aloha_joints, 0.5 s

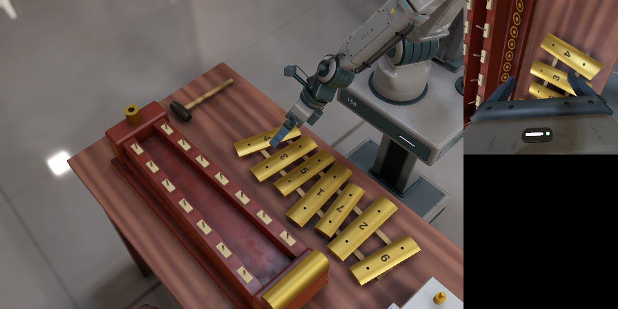R joints -62 24 -72 146 -64 -9 -44, 446 -74 991, 47 -27 -84, -86 -36 -37, 110. Torso joints 558. Camera 1001 479 1970, -34 -49 -81, -76 64 -7
[-1.081, 0.420, -1.263, 2.540, -1.125, -0.166, -0.764, 1.00, 0.558]

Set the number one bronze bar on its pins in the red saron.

[-1.393, 0.560, -1.517, 2.540, -1.475, -0.450, -0.955, 1.00, 0.557]
